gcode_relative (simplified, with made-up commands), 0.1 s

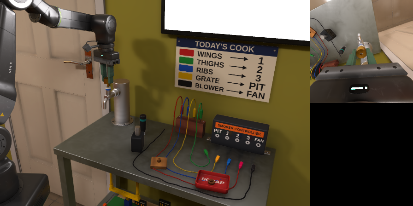R 494 -283 239, 0 0 -100, 62 78 0, 29. Camera -612 -515 596, 92 3 -38, 3 -100 1

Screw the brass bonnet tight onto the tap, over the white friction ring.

G91 G1 X0.0 Y0.0 Z-3.0 A0.0 B0.0 C0.0 S0.0
